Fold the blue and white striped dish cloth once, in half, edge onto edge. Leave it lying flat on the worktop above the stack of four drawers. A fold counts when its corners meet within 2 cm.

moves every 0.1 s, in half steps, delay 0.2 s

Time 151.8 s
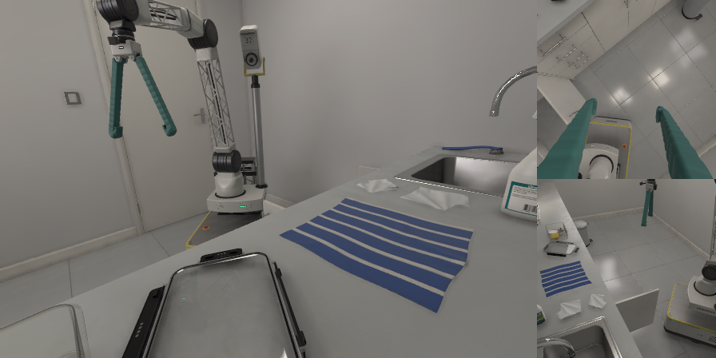C517 R381523480500600500400500508190e418410602

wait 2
Re500494500
R500502500e500486500
Re500478498
Re500474498
Re500470498
Re500466498
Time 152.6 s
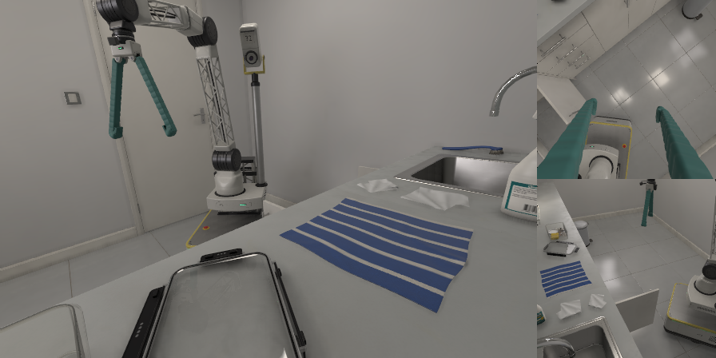C517 R381523480500600500400500508190e418407602

Re499462496
Re499460496
Re499460496
Re499460496
Re499460494
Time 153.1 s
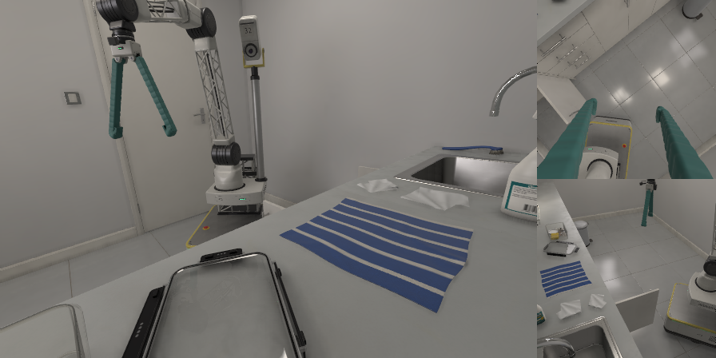C517 R381523480500600500400500508190e418398601

Re499460494
Re499460494
Re499466494
R500498500e499472494
Re499478496
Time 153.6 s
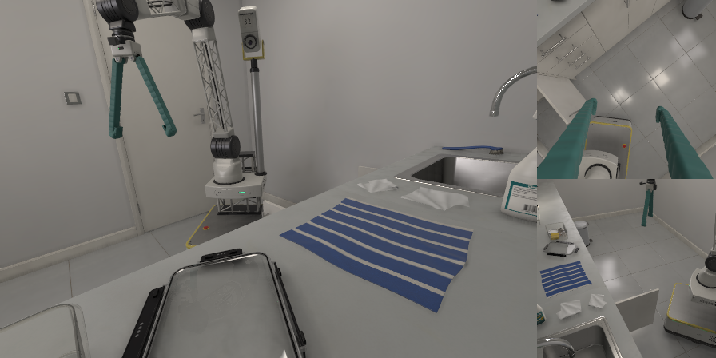C517 R381523480500600500400500508190e417388599

hold
Re500490500
hold
hold
hold
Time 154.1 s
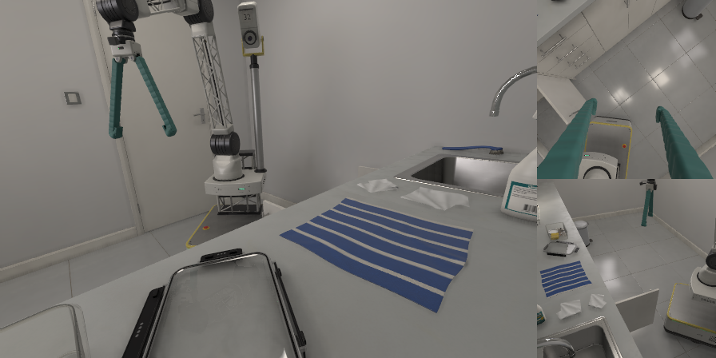C517 R381523480500600500400500508190e417383598

hold
R530498477500492500460
R559500452500484500460
R573502439500482500460
R569500440500482500500
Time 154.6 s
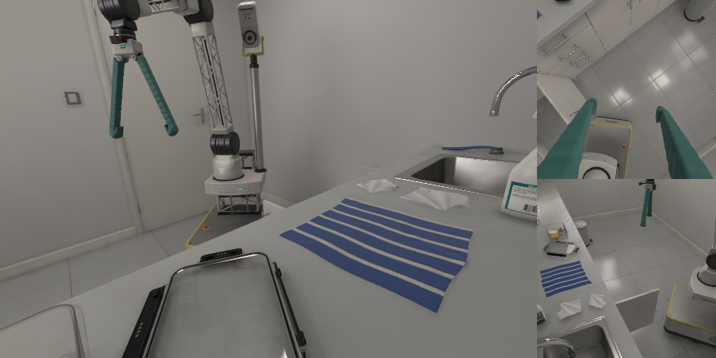C517 R385523476500600500400500504190e417382597

R569502442499482496460
R571502441497482497460
R571502441497482497460
R571502441497482497460
R569504440497482497460
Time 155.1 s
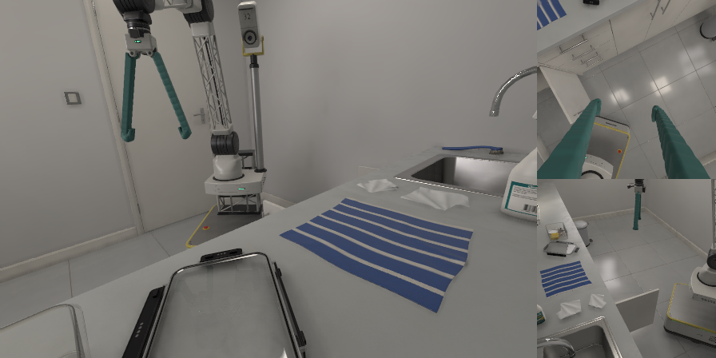C517 R404524460499600501401499487160e421385584

R571506439499482496460
R571506439499484496460
R571508439497484497460
R571506441498482498460
R573508441498482498460
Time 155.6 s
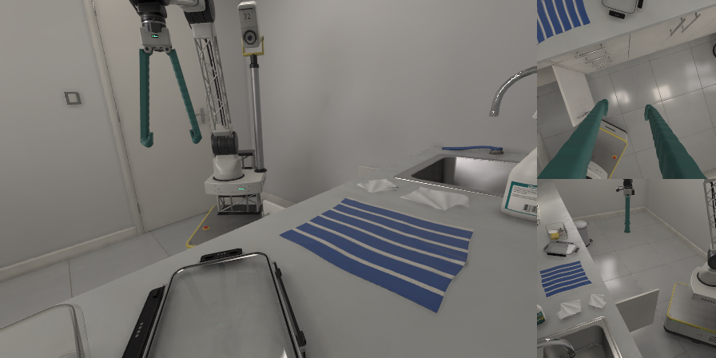C517 R423525444499600501404500471115e426390570

R573510439497484497460
R571508441497484497460
R571512439500484498460
R573512439500486498461
R573516439497486497500
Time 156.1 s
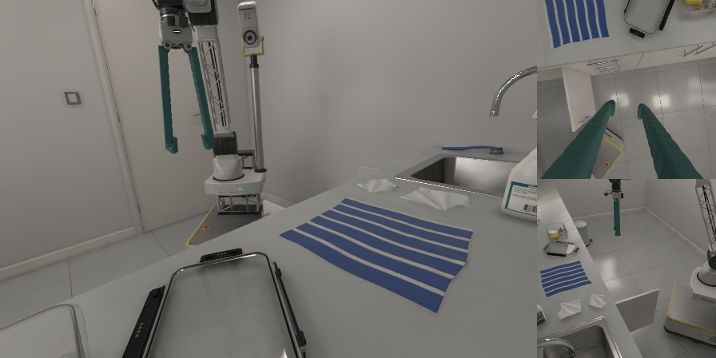C517 R442527428499600501410499456070e433397555

R571514441497486497500
R573516439498486498500
R573520439498486498500
R573520441498488498500
R571520439497488497500
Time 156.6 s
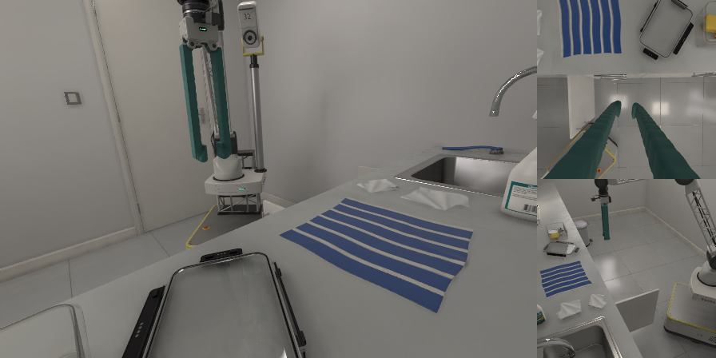C517 R462531412499600501417500445036e442407538

R573524439499488496500
R571526439500490498500
R573528439498492498500
R571528441498492498500
R569532440498492498500
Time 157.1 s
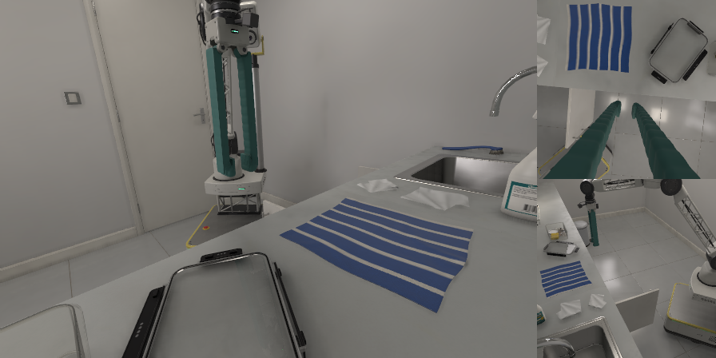C517 R481538396499600501423500436036e452421521

R571538439498494498500
R571538441498496498500
R570540444
R562548447497498497500
R553554453
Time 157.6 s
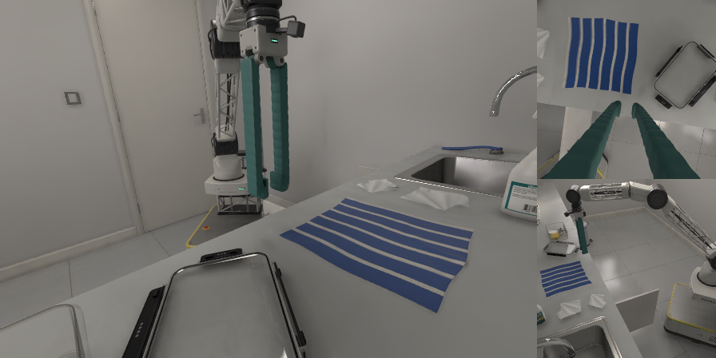C517 R500547380499600501427500432036e464440504

R539552465
R528548477
R512526489
R503508497
hold
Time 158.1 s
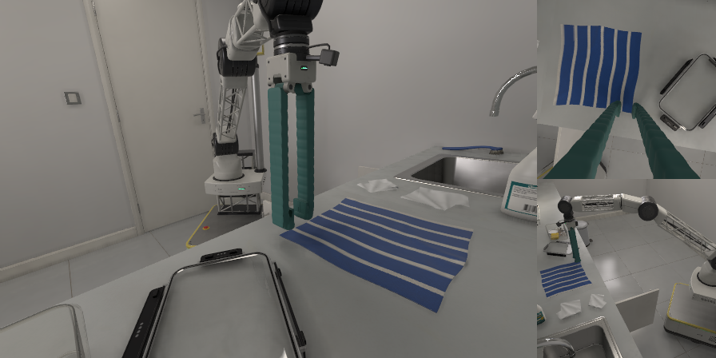C517 R511560371500600501427500432036e472457493

R498498500500500500500
hold
hold
hold
R498504500
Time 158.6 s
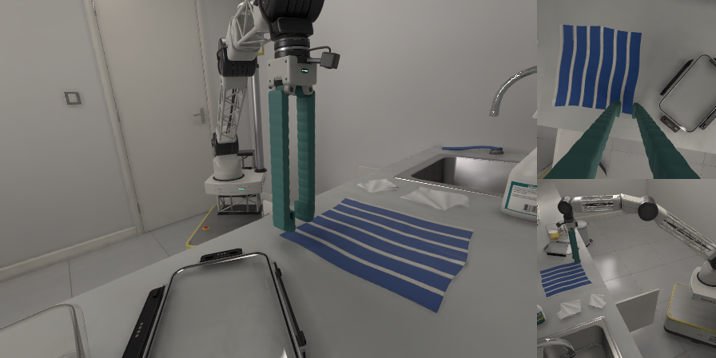C517 R511560370500600500427500432036e472458493

R496510501
R496512499
R496510499
R496510499
R496510499
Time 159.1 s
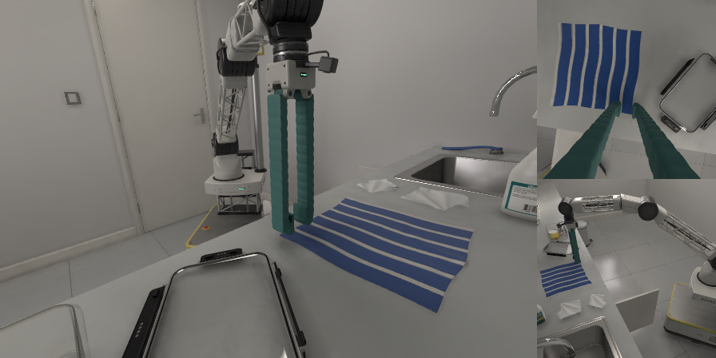C517 R511562370500600500427500432036e472457493

R498510498
R498510498
R498510500
R498512500
R500510500
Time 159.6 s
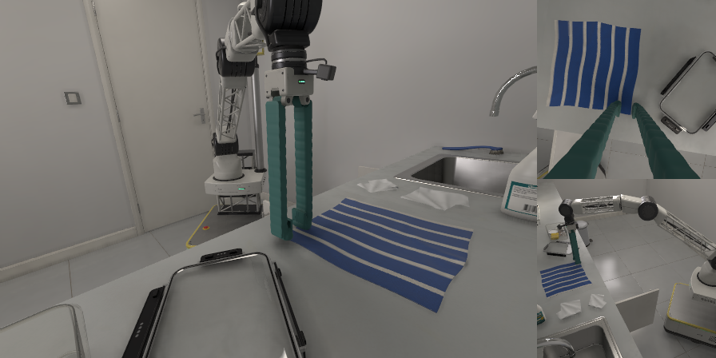C517 R510565370500600500427500432036e472458492

R500510500
R500510500
R500500500
hold
hold
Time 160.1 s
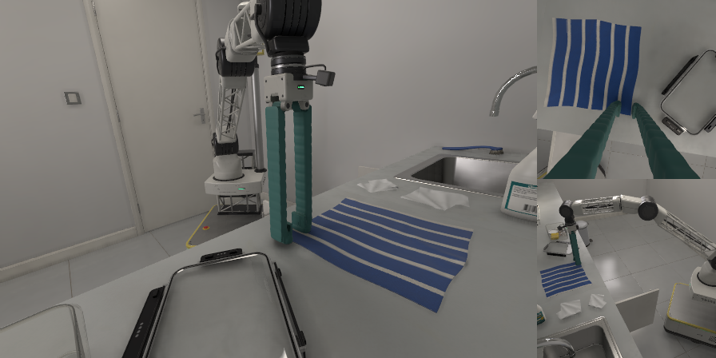C517 R510567370500600500427500432036e472458492

hold
hold
hold
hold
R500502500
R500504500500500500492
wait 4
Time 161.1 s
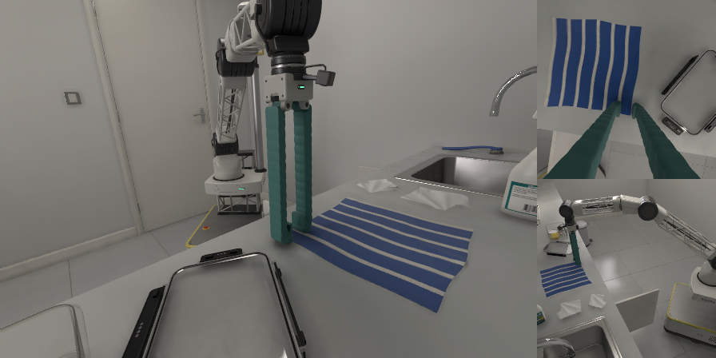C517 R510567370500600500427500432036e472458492

R498504498498500500500
R500504500498500500490
R502504502498500500490
R505506505500500500490
R505506505
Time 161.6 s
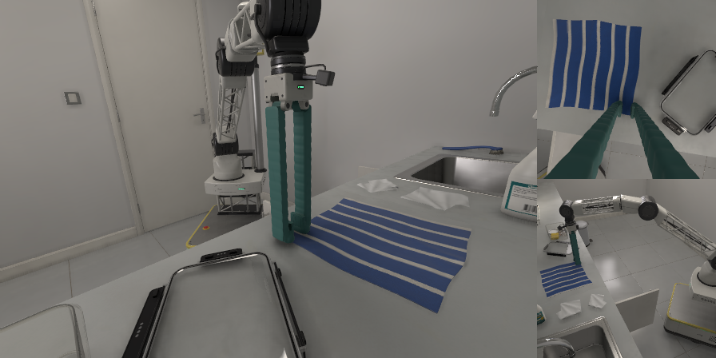C517 R510567370500600500427500432023e471457493

R506506507500500500491
R506506509500500500491
R506504509500500500491
R508506508
R508506507
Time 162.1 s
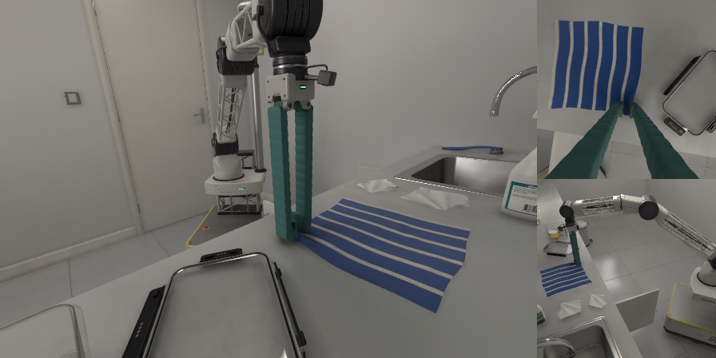C517 R511567371501600500427501432017e472456494

R505504505498500500493
R503504503
R500504502500500500495
hold
hold
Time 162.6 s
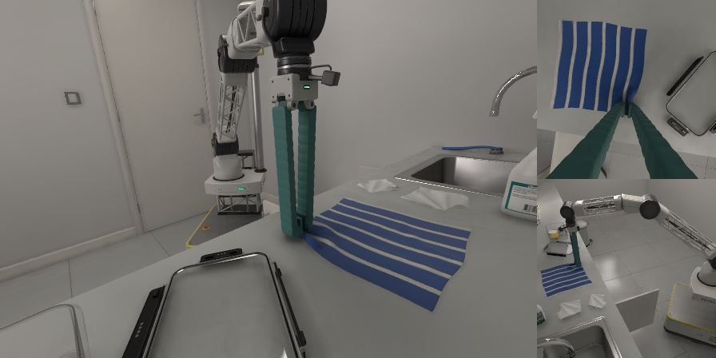C517 R513567373500600500427500432005e473454495

hold
hold
hold
R500486500498500502500
R502466502
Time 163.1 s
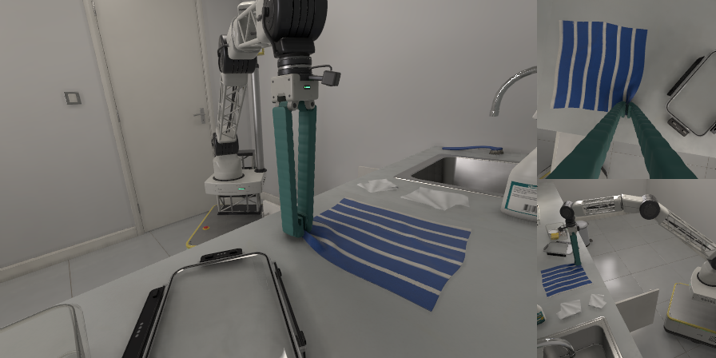C517 R513567373501600500427501432001e473455495

R509448504
R515442505
R526438507
R539436508
R552440511
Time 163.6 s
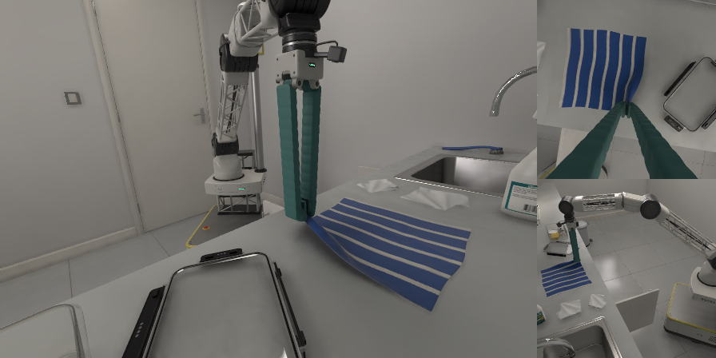C517 R516556374500600499427499432001e474454496

R563448515
R571456517500500500500
R576466520
R578478528
R578488536
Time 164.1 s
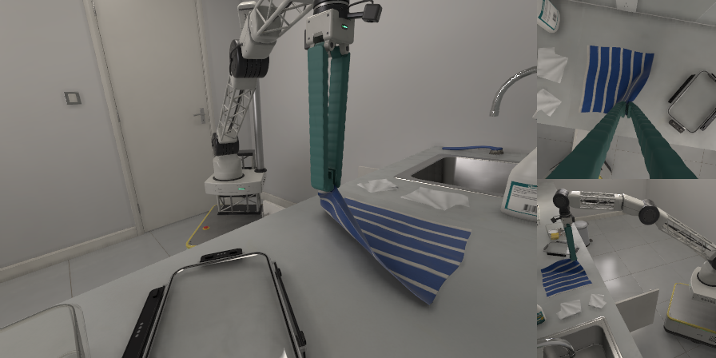C517 R532541377499600499427499432001e483459496

R570498548
R562508558
R546514568
R530524573
R514530573
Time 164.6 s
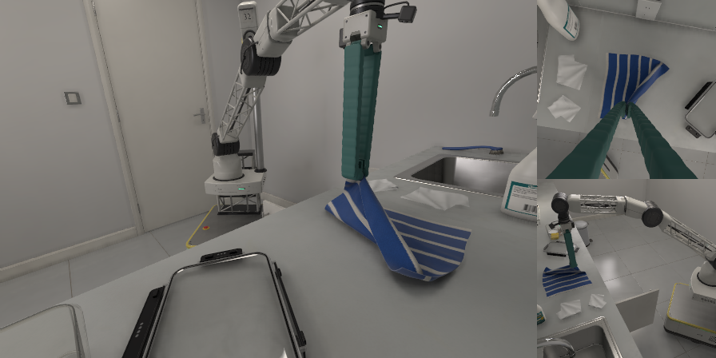C517 R550541389499600499427498432001e494457502

R505534569
R496534558
R494532546
R494520528
hold
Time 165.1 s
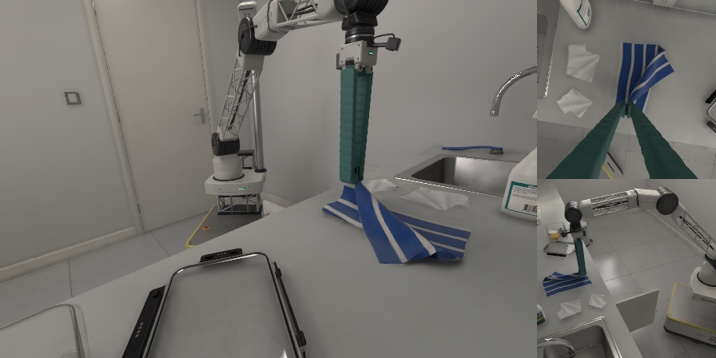C517 R553550407499600499427499432001e491436519

hold
hold
hold
hold
hold
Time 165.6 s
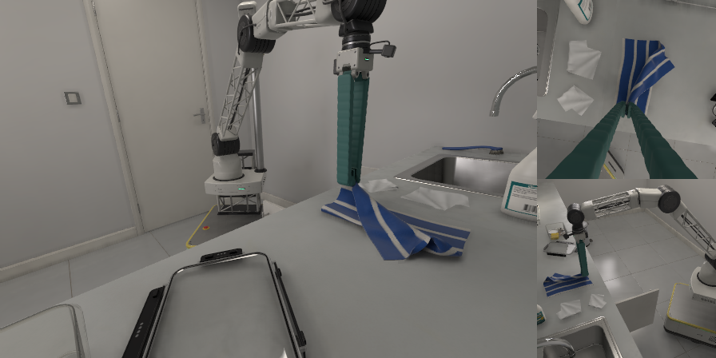C517 R552551409500600499427499432001e490433522

R503510514502500500500
R504522526
R504530528
R503530524
R502534518502500500500
R501532514
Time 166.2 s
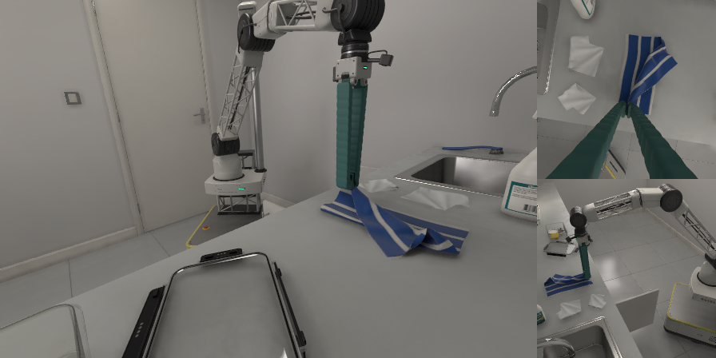C517 R553556414500600500427500432001e490431524

R500532508
R501526506500500500528
R500514502
R500502500
hold
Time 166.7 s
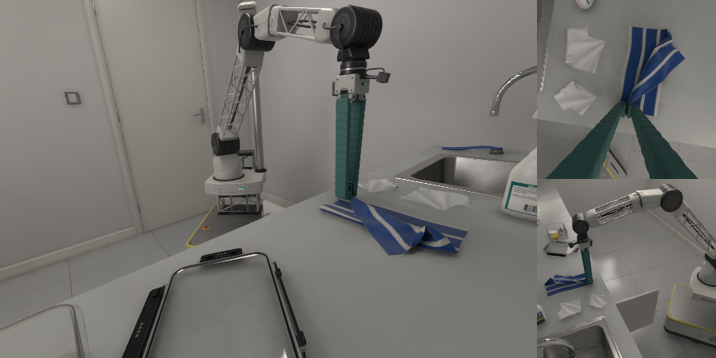C517 R554565417500600501427500432001e491431524

hold
hold
hold
hold
hold
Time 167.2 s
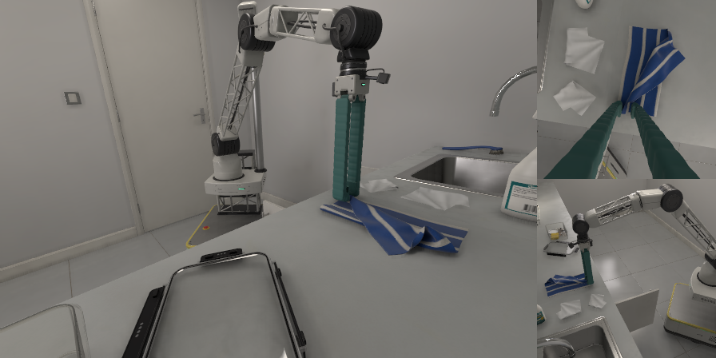C517 R554565416500600501427500432030e491431524

hold
R501472494500500498520
R500446484
R504436462497498497500
R507450439495496495500
R509468418494496493500
R509486404492496492500
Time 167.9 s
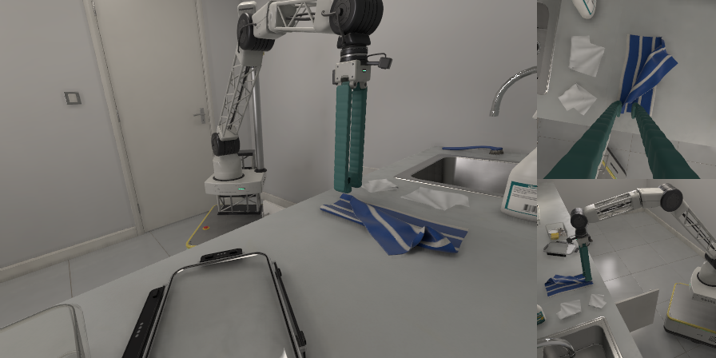C517 R554556412501600500427501431036e490431523

R510498395492496492500
R512498395490496490500
R514504395490494490500
R512500395488494490500
R512506395488496490500
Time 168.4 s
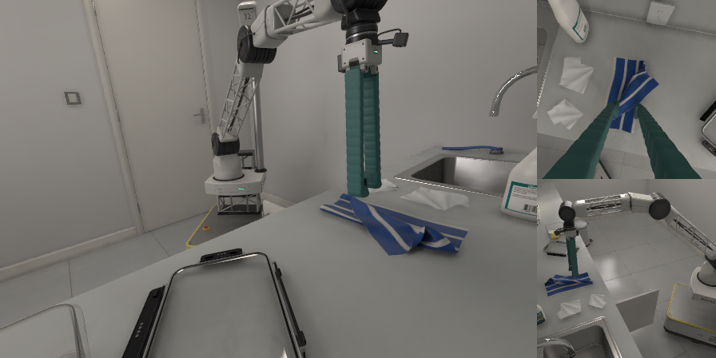C517 R557551388508600494430502428050e491446509

R512508397487496488500
R510522406488496490500
R509532420490496492500
R508540443492498493500
R504544460
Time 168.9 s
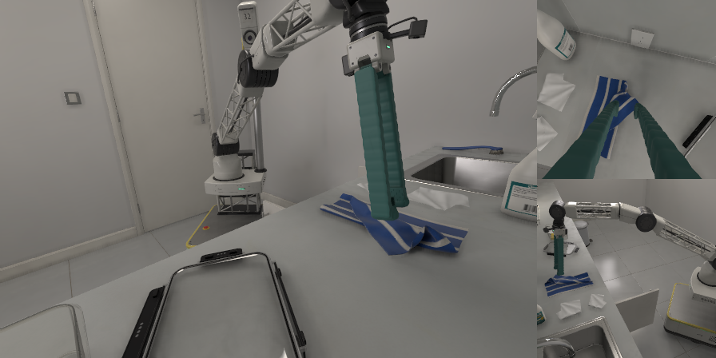C517 R560553361516598487434501425050e491470492

R502524481
hold
hold
hold
R500502498
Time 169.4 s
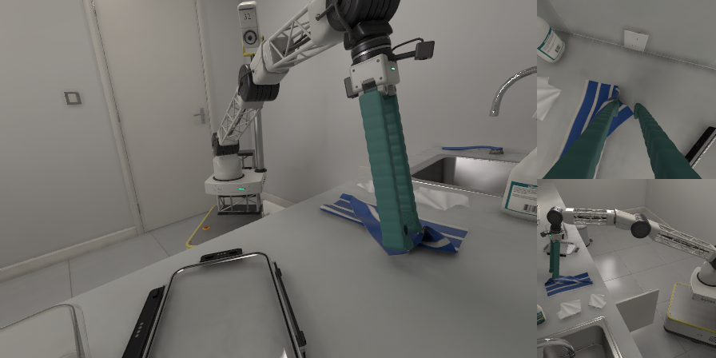C517 R561561353519597484434501424050e491480486

R498504498
R496510499
R493508497
R495510497
R495510497
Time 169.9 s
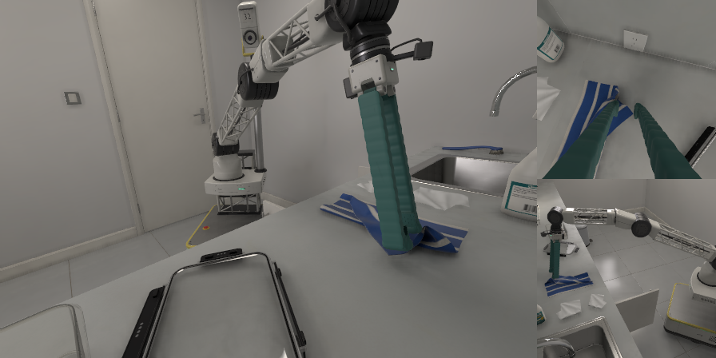C517 R561562352519597484434500425050e490479487

R496510499
R496510499500502500500
R500510500
R500510500
R500510500
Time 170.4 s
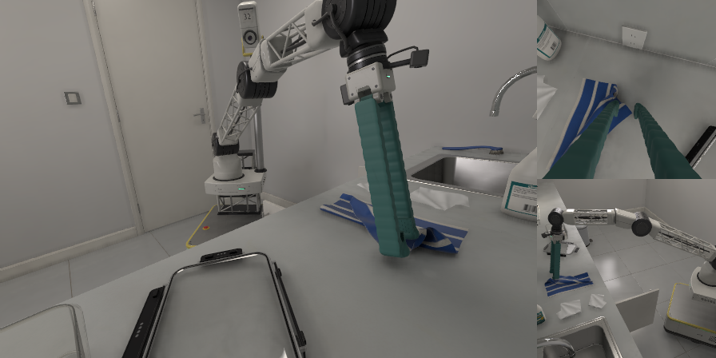C517 R559565352519597484434500425050e490478487

R500510500
R500512500
R500500500
hold
R500500500
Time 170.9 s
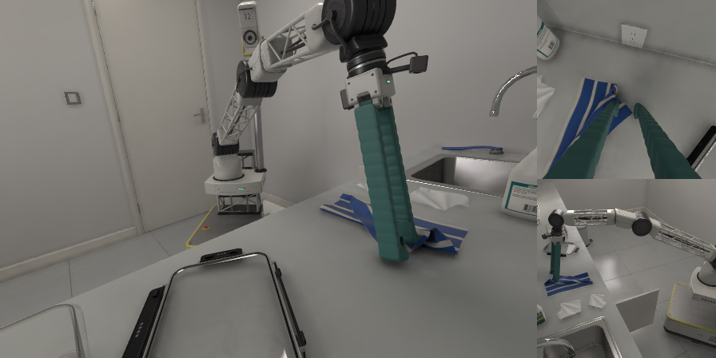C517 R559566352519597484434500425050e489477487

hold
hold
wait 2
R500502500
R500504500498500500492
hold
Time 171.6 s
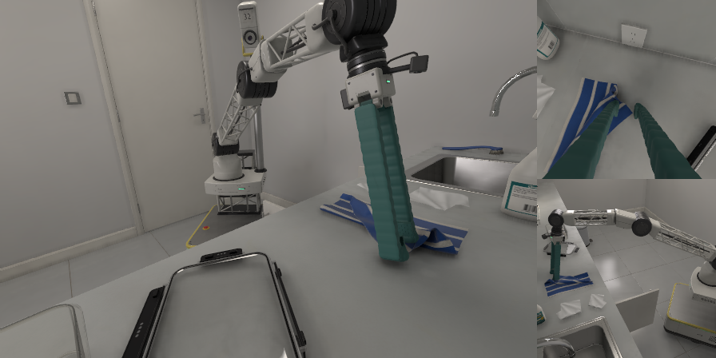C517 R559566352519597484434500425050e490478487

hold
hold
hold
hold
R500504500500500500490
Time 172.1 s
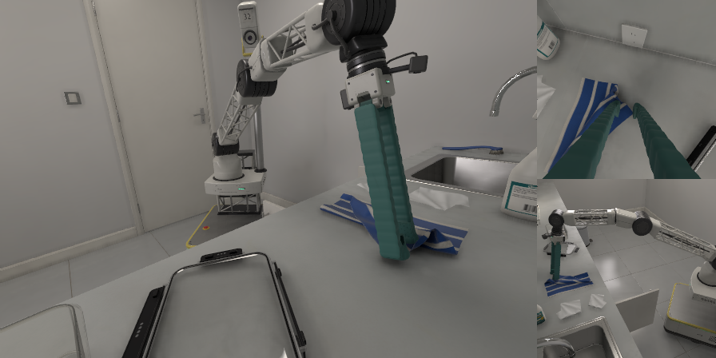C517 R560566352519597483434500425042e489476487

R502504502500500500490
R505504503498500500490
R506504507
R506504507498500500490
R506504507
